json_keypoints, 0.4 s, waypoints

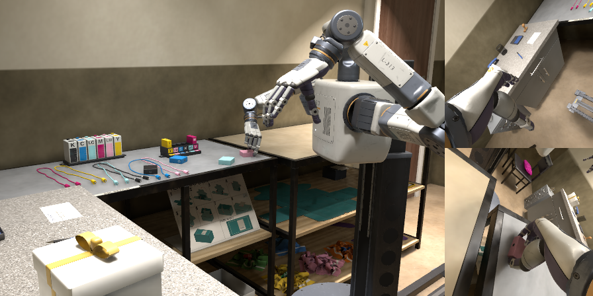R 258 -471 17, 20 2 -98, -8 100 0, 35, tips 15 12 124, 15 79 125, 6 44 74, -10 40 65, -22 39 59. L 420 460 315, 0 0 -100, -100 0 0, 96, tips 15 12 123, 21 -106 124, 4 -106 125, -13 -107 122, -28 -104 102. Base. Camera 753 1340 458, -19 -96 -22, -98 19 0
{"right": {"points": [234.0, -473.6, 134.3, 259.9, -498.7, 16.6, 255.8, -444.3, 16.7], "thumb": [14.6, 11.7, 124.4], "index": [14.7, 78.7, 125.1], "middle": [6.5, 43.9, 73.9], "ring": [-9.7, 40.4, 65.5], "little": [-21.5, 39.0, 59.3]}, "left": {"points": [420.5, 460.2, 434.7, 362.4, 460.1, 314.7, 478.4, 460.2, 314.7], "thumb": [15.1, 12.0, 123.1], "index": [21.1, -105.7, 124.2], "middle": [4.0, -106.2, 125.3], "ring": [-12.5, -106.9, 121.6], "little": [-28.1, -104.4, 102.2]}, "base": [0.0, 0.0, 0.000]}

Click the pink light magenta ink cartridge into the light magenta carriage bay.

{"right": {"points": [244.8, -470.6, 154.3, 270.6, -494.7, 36.6, 266.6, -442.3, 36.7], "thumb": [14.9, 13.7, 124.3], "index": [15.7, 76.7, 125.1], "middle": [6.5, 43.9, 71.9], "ring": [-9.7, 39.5, 65.4], "little": [-21.4, 39.0, 57.7]}, "left": {"points": [420.9, 461.0, 434.9, 362.9, 460.9, 314.9, 478.9, 461.0, 314.8]}, "base": [-0.4, -0.3, 0.000]}
